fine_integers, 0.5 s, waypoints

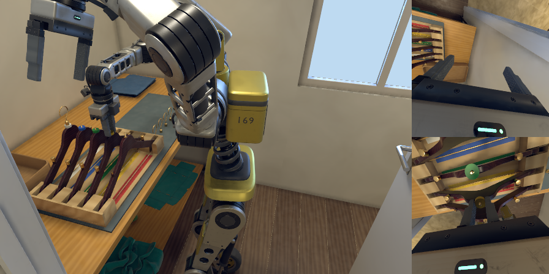R 402 -40 603, 0 0 -100, -19 -98 0, 22. L 302 305 957, 19 35 -92, 12 92 37, 110. Base. Camera -26 798 1166, 8 -83 -56, -99 -10 0
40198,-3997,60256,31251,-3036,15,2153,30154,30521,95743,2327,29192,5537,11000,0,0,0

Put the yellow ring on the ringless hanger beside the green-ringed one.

40242,-3957,60333,31250,-3032,10,3553,30084,30564,95737,2328,29195,5539,11000,5,1,-5
